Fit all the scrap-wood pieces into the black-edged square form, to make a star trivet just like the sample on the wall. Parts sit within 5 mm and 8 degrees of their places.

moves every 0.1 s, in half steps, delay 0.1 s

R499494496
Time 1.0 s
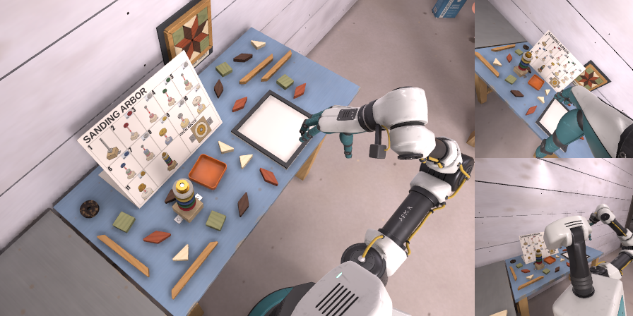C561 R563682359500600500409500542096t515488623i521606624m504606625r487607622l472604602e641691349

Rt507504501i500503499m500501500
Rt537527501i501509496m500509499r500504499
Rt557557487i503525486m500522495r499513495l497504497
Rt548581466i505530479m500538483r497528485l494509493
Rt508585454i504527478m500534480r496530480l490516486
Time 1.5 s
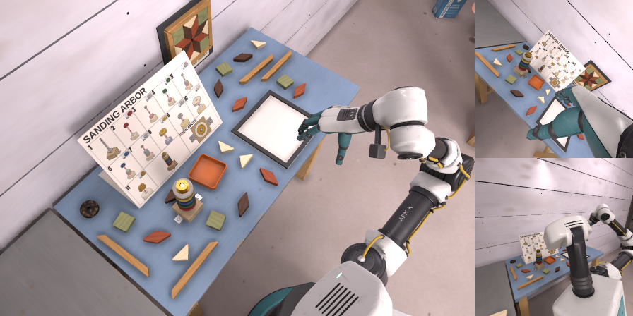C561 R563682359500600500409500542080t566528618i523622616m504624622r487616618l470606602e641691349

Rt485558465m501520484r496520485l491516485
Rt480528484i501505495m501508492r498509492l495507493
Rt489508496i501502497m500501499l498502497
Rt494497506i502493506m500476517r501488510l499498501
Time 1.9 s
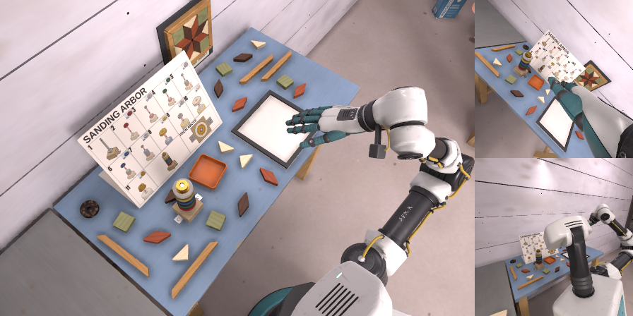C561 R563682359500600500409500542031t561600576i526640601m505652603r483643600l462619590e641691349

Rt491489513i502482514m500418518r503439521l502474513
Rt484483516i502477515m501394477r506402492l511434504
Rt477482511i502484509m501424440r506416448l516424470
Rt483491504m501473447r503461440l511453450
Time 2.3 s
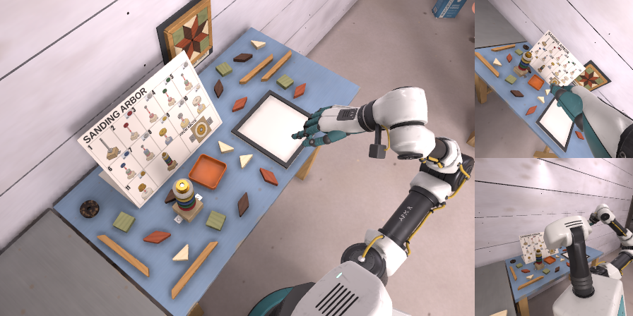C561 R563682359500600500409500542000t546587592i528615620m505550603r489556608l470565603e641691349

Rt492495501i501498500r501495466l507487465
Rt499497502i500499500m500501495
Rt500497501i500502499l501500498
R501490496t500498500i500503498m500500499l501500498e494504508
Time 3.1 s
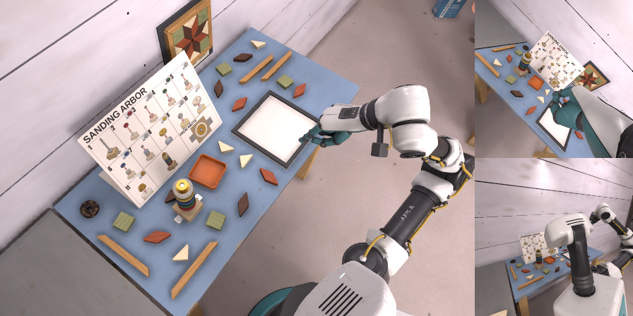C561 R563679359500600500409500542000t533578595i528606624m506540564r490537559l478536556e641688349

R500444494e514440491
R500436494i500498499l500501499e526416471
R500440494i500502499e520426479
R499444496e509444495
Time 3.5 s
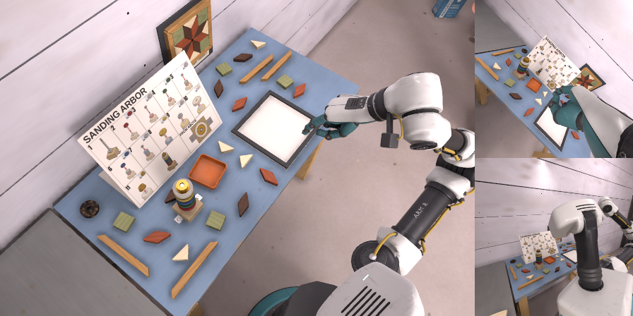C561 R564669359499600500409499542000t533578595i529607622m506540564r490537559l478537555e647672343

R497450497e500460513
R496450499e500460513
R497450497e501456510
R497448497e504452505
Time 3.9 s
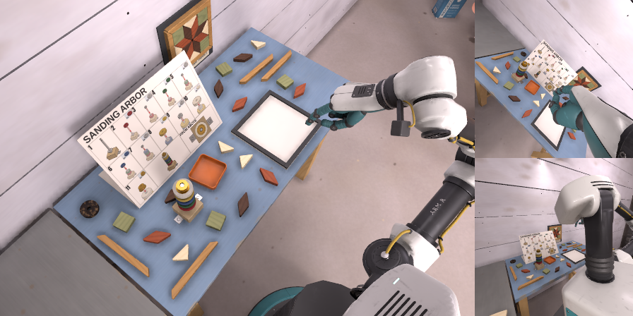C561 R564659359499600500409499542000t533578595i529610621m506540564r490537559l478537555e648661343

R497448497e506448500
R497450497e504452501
R497450497e507448496
R495452497e506452498
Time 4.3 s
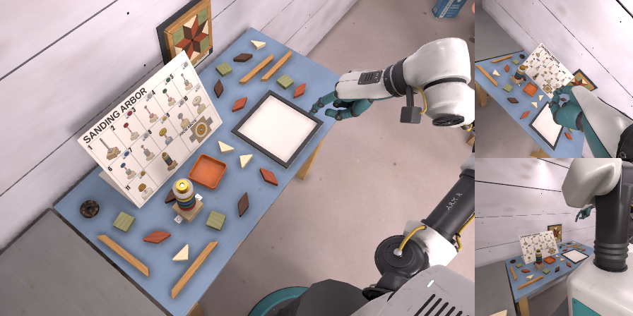C561 R564650358499600500409499542000t533578595i529610621m506540564r490537559l478537555e650649341

R495452497e503454503
R495452497e502456506
R495452497e501458508
R497452497e502458506
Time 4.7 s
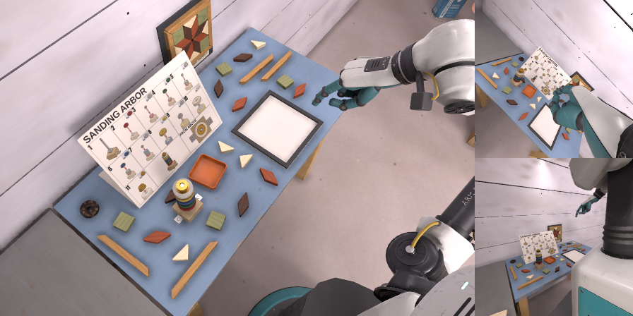C561 R564641359499600500409499542000t533578595i529610621m506540564r490537559l478537555e652638340

R495452497e503454503
R496450499e504446494
R495454497e501456502
R495454497e501458504
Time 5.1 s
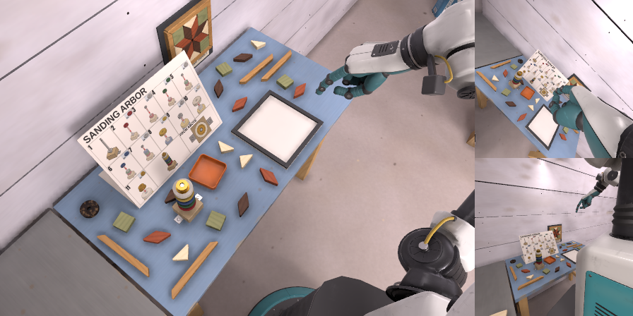C561 R564633359499600500409499542000t533578595i529610621m506540564r490537559l478537555e653627338

R493454498e500458506
R496454499e500458506
R495458497e499464509
R495458497e499464509
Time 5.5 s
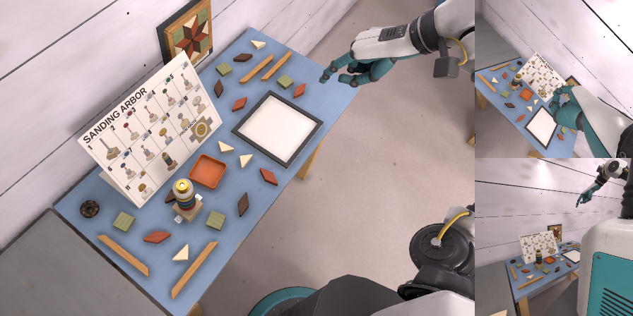C561 R564624359499600500409499542000t533578595i529610621m506540564r490537559l478537555e654617337

R493464498499500498500e495476518
R494470500e486500540
R493480498e486510536
R494490500e492510520
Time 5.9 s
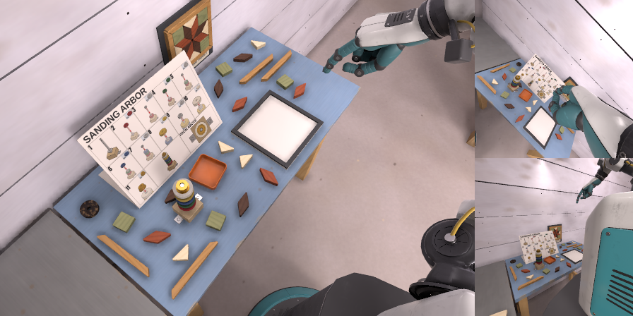C561 R563618359500600500409500542000t533578595i529610621m506540564r490537559l478537555e652613341

hold
hold
hold
hold
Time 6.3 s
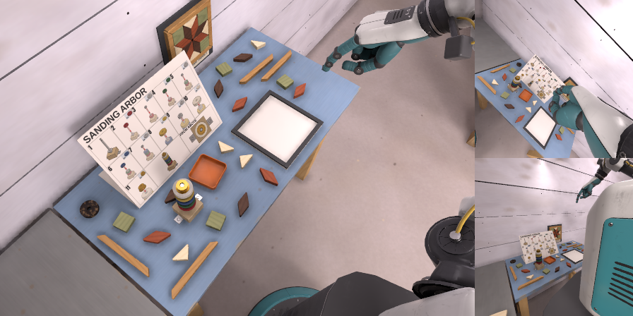C561 R563618359500600500409500542000t533578595i529610621m506540564r490537559l478537555e653613341

hold
B499499502
B498496507
B496493513
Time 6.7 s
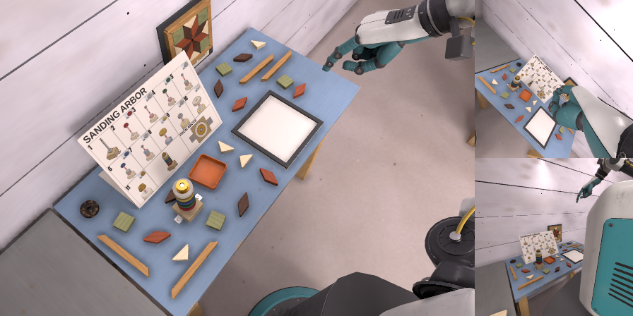C561 R563618359500600500409500542000t533578595i529610621m506540564r490537559l478537555e652613342

B493490518
B490486524
B489482530
B488479536
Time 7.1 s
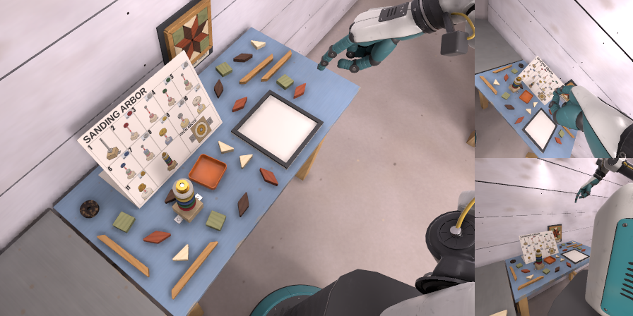C561 R561618361500600500407500536000t533578595i529610621m506540564r490537559l478537555e650614351

B486477541
B484474546
B483472550
B482470552
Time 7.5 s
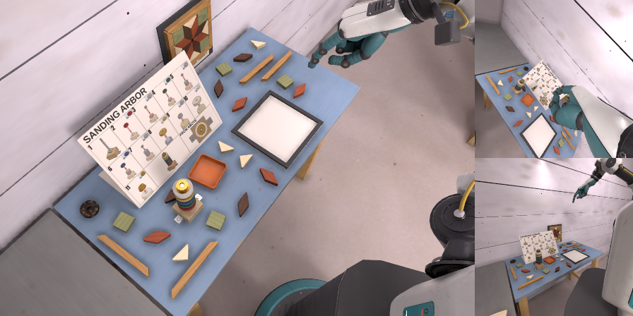C561 R555618364500600500403500524000t533578595i529610621m506540564r490537559l478537555e645613366

B481468555
B480466559
B479465561
B478464563
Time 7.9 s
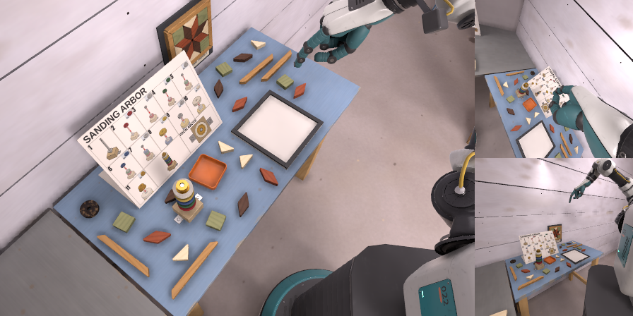C561 R548618367500600500400500507000t533578595i529610621m506540564r490537559l478537555e636613385

B479464562
B479463563
B479463563
B479465561
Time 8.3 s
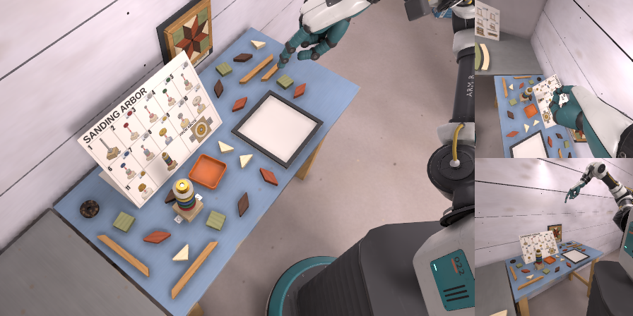C561 R540618368500600500401500487000t533578595i529610621m506540564r490537559l478537555e623613403

B479466560
B480467558
B481468555
B483470551
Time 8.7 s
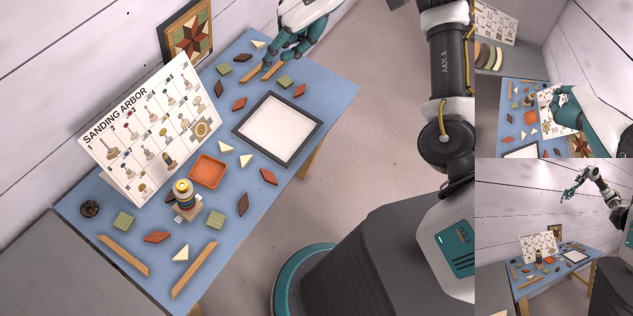C561 R532618369500600500405500470000t533578595i529610621m506540564r490537559l478537555e608613417

B484473548
B485475545
B486477540
B488480534
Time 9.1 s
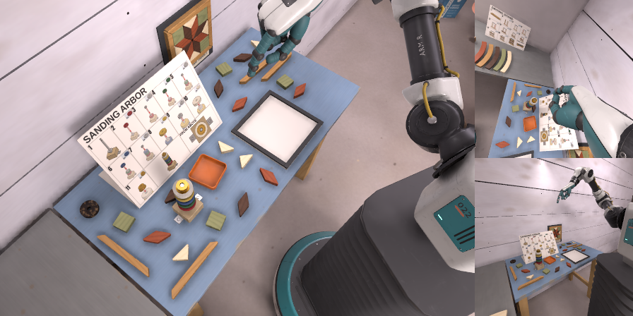C561 R525618368500600500410500456000t533578595i529610621m506540564r490537559l478537555e594612426

B490484529
B491487524
B493490517
B496493512
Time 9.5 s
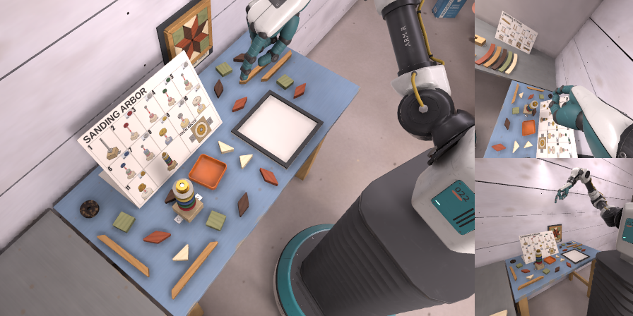C561 R521618367500600500414500449000t533578595i529610621m506540564r490537559l478537555e586612430

hold
hold
hold
hold
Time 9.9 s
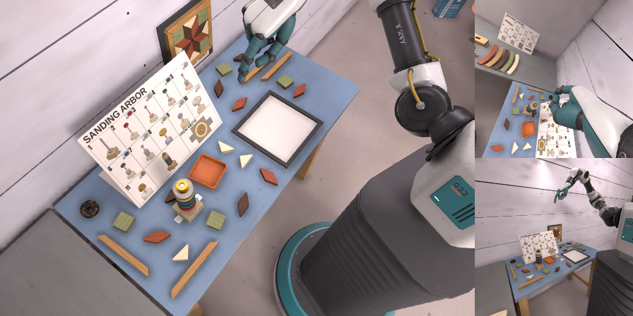C561 R520618366500600500415500448000t533578595i529610621m506540564r490537559l478537555e585612430

hold
hold
R499496496
R496498495500498500500
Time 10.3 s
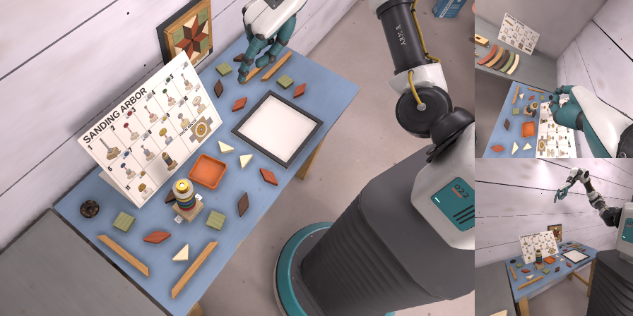C561 R520618366500600500415500448000t533578595i529610621m506540564r490537559l478537555e585613430

R489500493500496500500
R478504490503492501500
R469510489503488501500
R460516488503484501500
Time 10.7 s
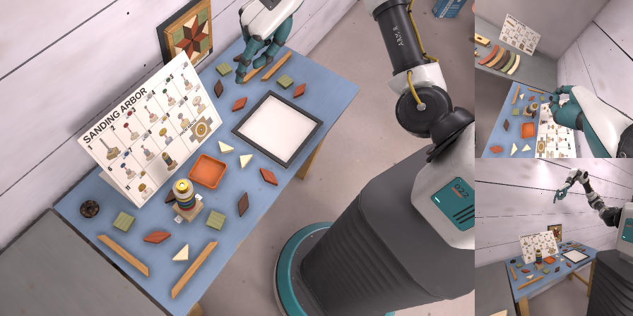C561 R518619366500600500417500445000t533578595i529610621m506540564r490537559l478537555e581615430

R451524486501480502500
R441532486501476504500
R436542483501474504500
R433550480501474504500
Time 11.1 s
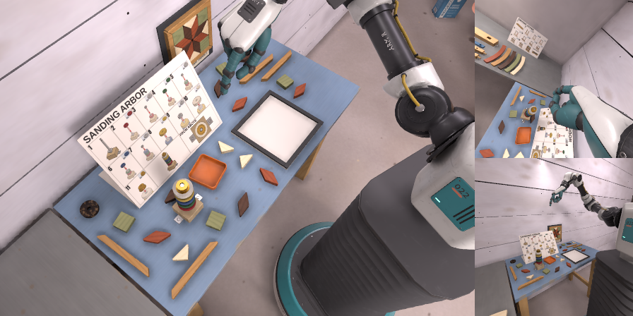C561 R508625364498600500426499433000t533578595i529610621m506540564r490537559l478537555e568626428

R431562476501474502500
R431570474501474502500e440570471
R433578473501474502500e442578464
R436588470501474502500
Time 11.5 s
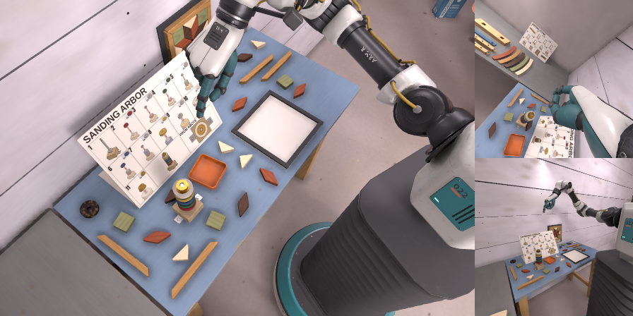C561 R494639360497600500439498421000t533578595i529610621m506540564r490537559l478537555e555641422

R441596467501474502500
R449602466503476501500
R457602465502478499500
R466600467499480498500
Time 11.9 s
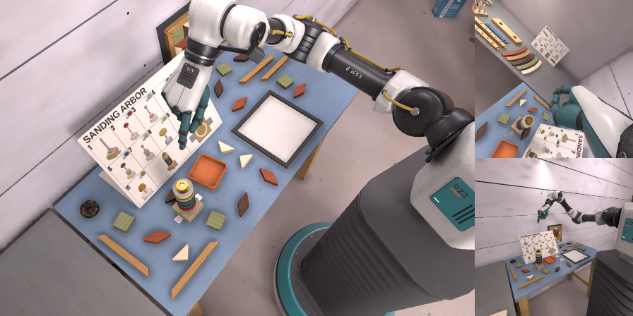C561 R482660355497600500454499411000t533578595i529610621m506540564r490537559l478537555e546659412

R477596468499480498500
R484586471502484499500
R491576473502486499500
R495562477499488498500
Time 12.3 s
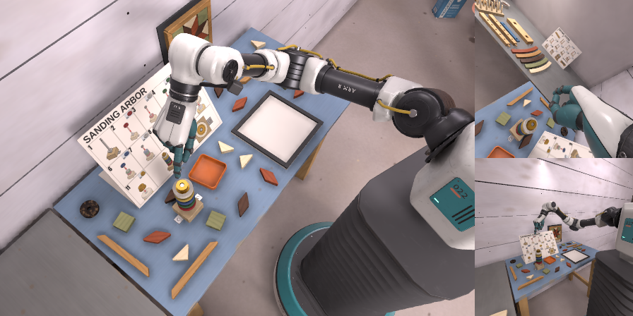C561 R477679349499600500466500406000t533578595i529610621m506540564r490537559l478537555e544672404

R498548482499492498500
R500530487500494500500
R502514493
hold
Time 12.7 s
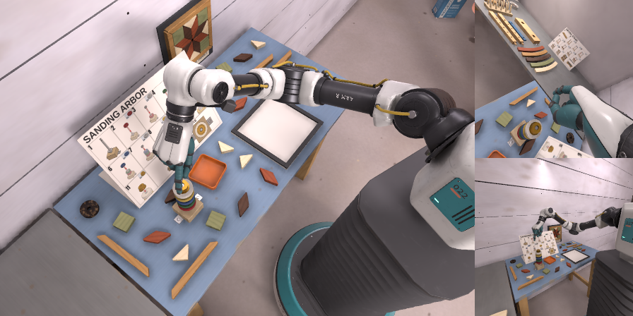C561 R476688346500600500471500404000t533578595i529610621m506540564r490537559l478537555e544677401

hold
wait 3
R505494496
R505492496
hold
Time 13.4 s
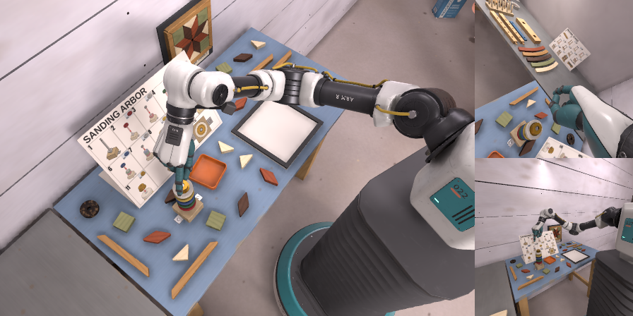C561 R477688345500600500471500404000t533578595i529610621m506540564r490537559l478537555e544677401

hold
hold
R495496510501502497500
R486496521503506495500
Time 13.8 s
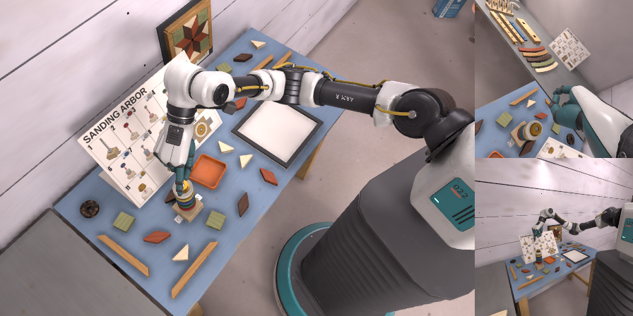C561 R477688345500600500471500404000t533578595i529610621m506540564r490537559l478537555e543677401

R475496533506508492500
R467500542508510491500
R462512550507512489500
R460530553507514489500
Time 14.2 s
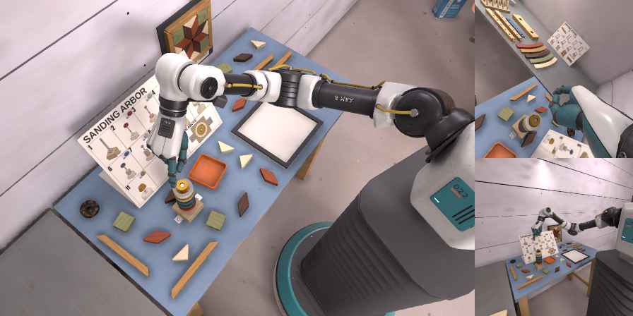C561 R471689353506600503466505406000t533578595i529610621m506540564r490537559l478537555e540676396

R467560546507512489500
R476584535506510492500
R485592524504506494500
R491586518503504497500
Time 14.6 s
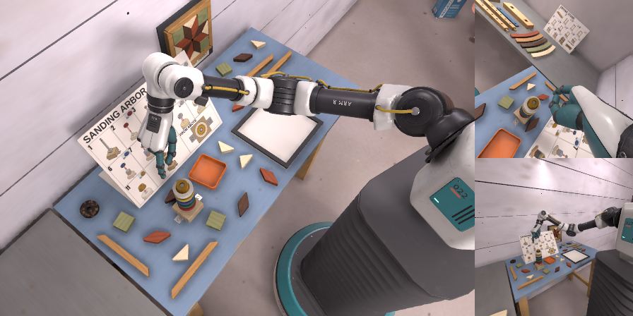C561 R464702362514599506459511410000t533578595i529610621m506540564r490537559l478537555e539680392

R495574510502504499500
R496566508
R498564507502502499500
R497564505
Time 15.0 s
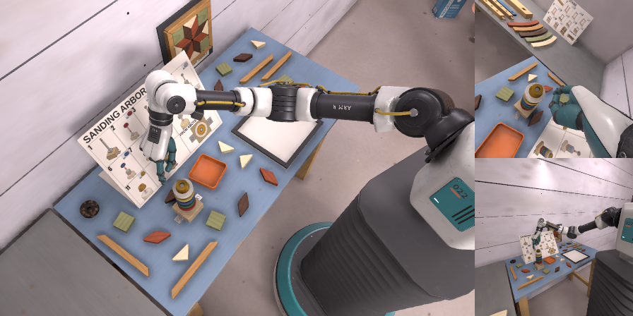C561 R463718364515599506457512410000t533578595i529610621m506540564r490537559l478537555e541684390

R499566504
R499568503
R501570504502502499500
R501570502
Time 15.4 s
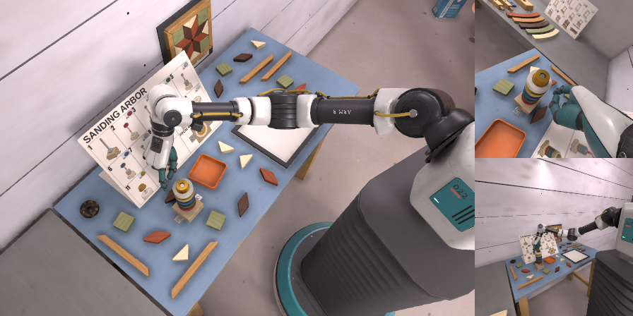C561 R462732365516598507457513411000t533578595i529610621m506540564r490537559l478537555e541688386

R501568502
R502562499
R502550499
R504538501
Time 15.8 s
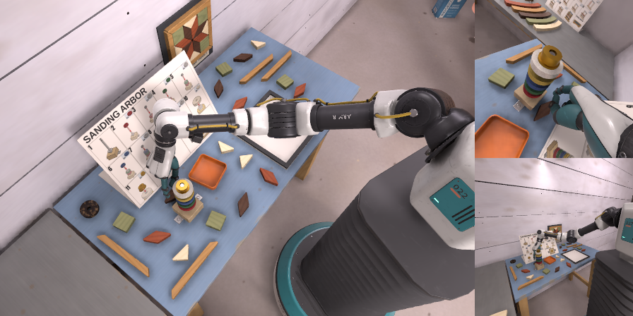C561 R462746366517598507456514411000t533578595i529610621m506540564r490537559l478537555e541690381

R504524501
R504514499
R502504499
hold
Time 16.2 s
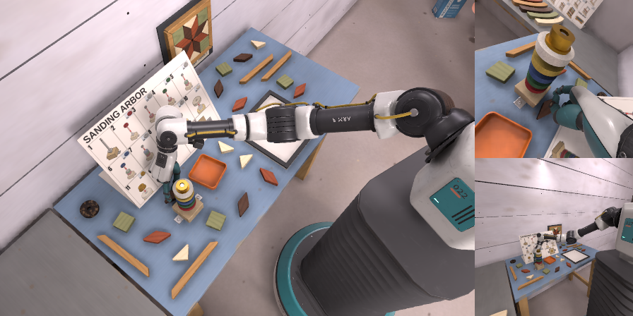C561 R462752366517598507456514411000t533578595i529610621m506540564r490537559l478537555e540690379

hold
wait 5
R504504494
R504514492
R504524492
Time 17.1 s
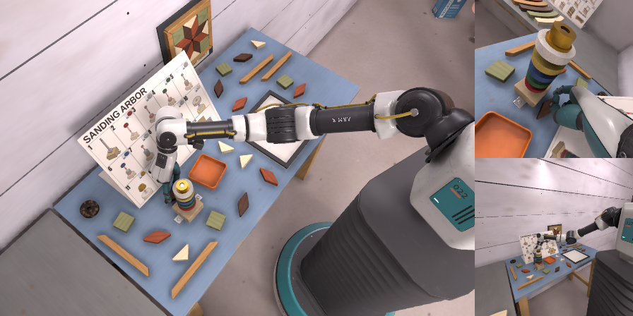C561 R461753366517598507456514411000t533578595i529610621m506540564r490537559l478537555e540690378

R505526496
R504518499
R504512501501502502500
R503504503503502510500
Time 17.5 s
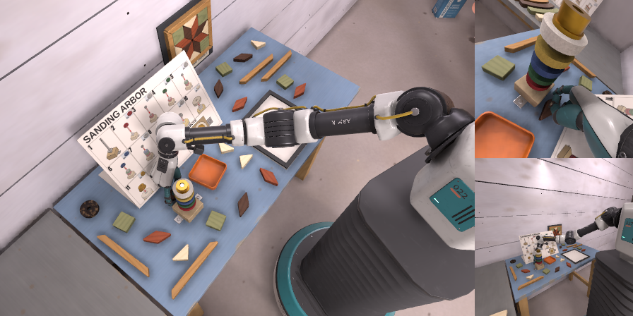C561 R461758365517598507456514411000t533578595i529610621m506540564r490537559l478537555e539690375

R504498505506502517500
R503494510507500527500
R502494512509500535500
R502496512512498538500
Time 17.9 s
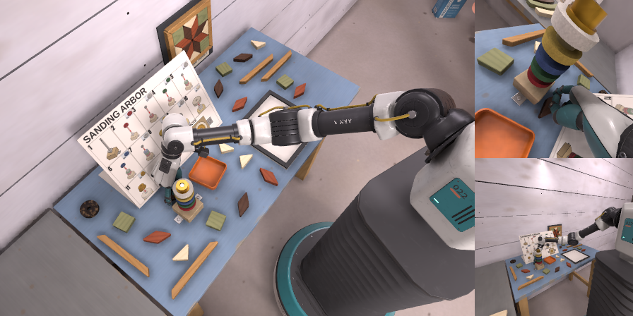C561 R461759367503599511454511412000t533578595i529610621m506540564r490537559l478537555e549697385

R498494513516498537500
R498494513518498536500
R496492514519498534500
R495492512522498531500
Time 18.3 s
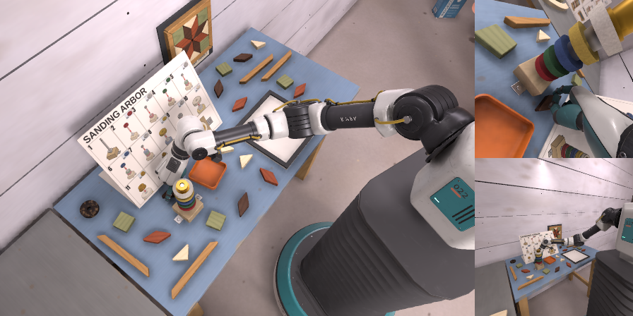C561 R459758370478595522452509413000t533578595i529610621m506540564r490537559l478537555e559702393

R495490510524500528500
R497492509519500521500
R497494509513500515500
R496496508509500508500
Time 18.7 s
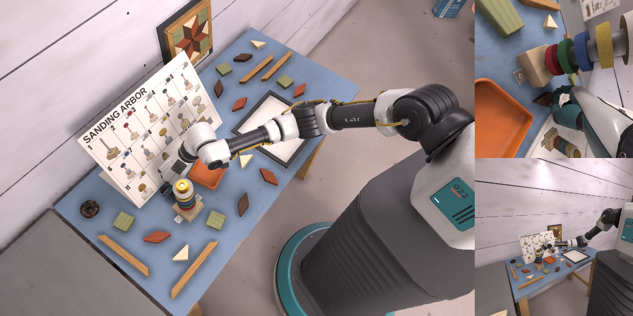C561 R457757373463586535451514414000t533578595i529610621m506540564r490537559l478537555e563704393

R497496503506500504500
R500494500
R503494497500500500500
R504496499497500499500
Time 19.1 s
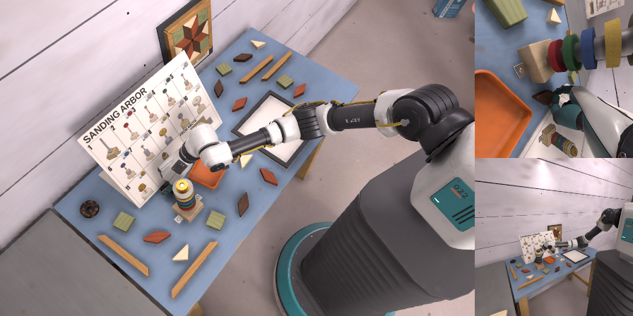C561 R456756374460584538450515414000t533578595i529610621m506540564r490537559l478537555e563705393

R504496499
R502496499
hold
hold
R502488499
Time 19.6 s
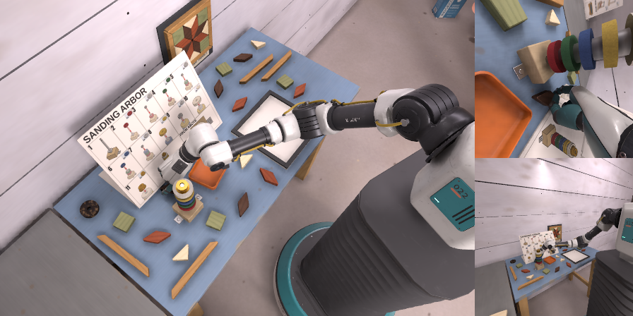C561 R457756374461584537450514414000t533578595i529610621m506540564r490537559l478537555e563705393

R502476499
R502462499
R503456497499500498500
R502460493493498492500
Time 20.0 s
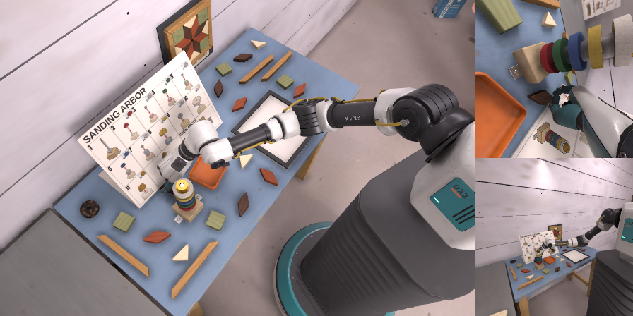C561 R457750374461585536450514414000t533578595i529610621m506540564r490537559l478537555e563702396

R499468490487496485500
R498480488482494483500
R498488486481494481500
R498494486481494479500
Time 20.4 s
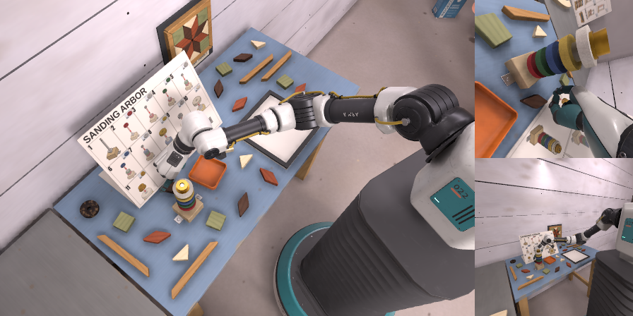C561 R456747371470592526455510411000t533578595i529610621m506540564r490537559l478537555e558698397

R498494486481494479500
R498494486480494477500
R498494486480494477500
R497494484481494481500
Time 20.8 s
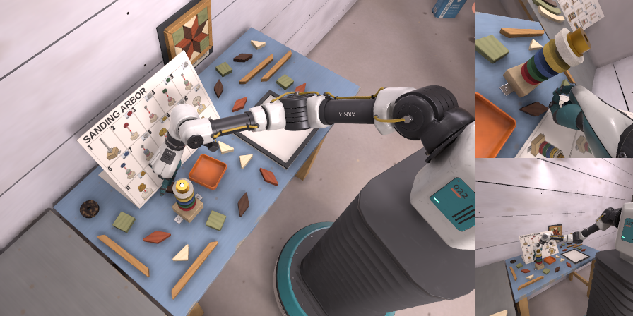C561 R456747368484598512460504409000t533578595i529610621m506540564r490537559l478537555e550695392

R500496487486494483500
R501496491489496487500
R502496493493498492500
R503496495496498495500
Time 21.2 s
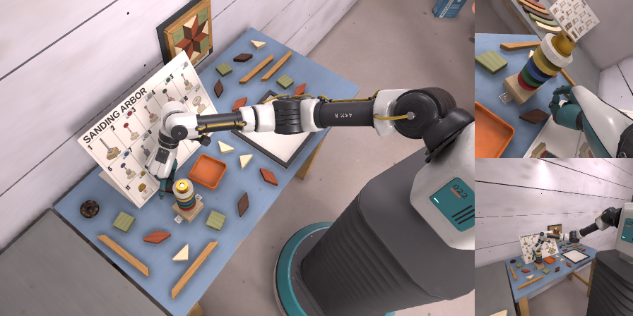C561 R456747366493600503463500407000t533578595i529610621m506540564r490537559l478537555e545692387

hold
hold
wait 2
Rt499494508i499499501m500499505
Rt496472524i498498502m500499522r500501501
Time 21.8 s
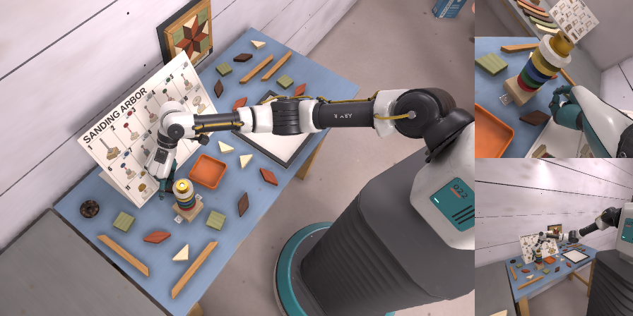C561 R456747366494600503463500407000t533577597i529610621m506540565r490537559l478537555e544691386

Rt491444530i496497502m500526552r500500502l501501501
Rt485424519i496497502m500559553r500501505l501501503
Rt486441505m501557533r500501504
Rt491464497m501537508
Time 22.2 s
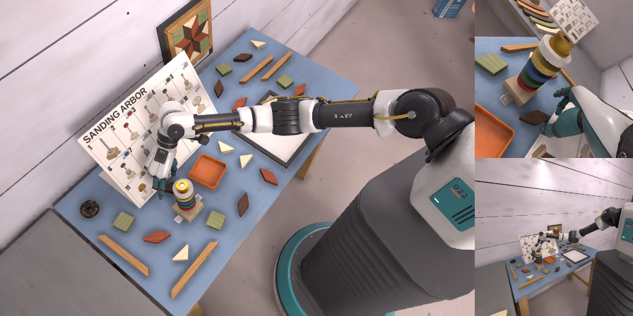C561 R456747366494600503463500407081t519502626i524607624m506589626r490538563l479538557e544691386

Rm501518500r500501501l500500501
Ri500499500r500501501l500500501
Rr500501501
Rt499509501i500495501m500494499r500501502l501501501
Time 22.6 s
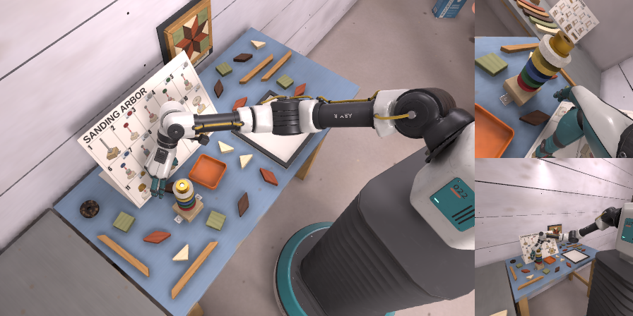C561 R456747366494600503463500407096t516488623i524605624m506606626r490539564l478538558e544691386

R506494498500498500500t499516501i500484501m500488499
R508494498500494500500t500515501i500485501m500488500
R509496495500488500500t500512500i500488500m500487500
R510498493500484500500t500513500i500488500m500487500
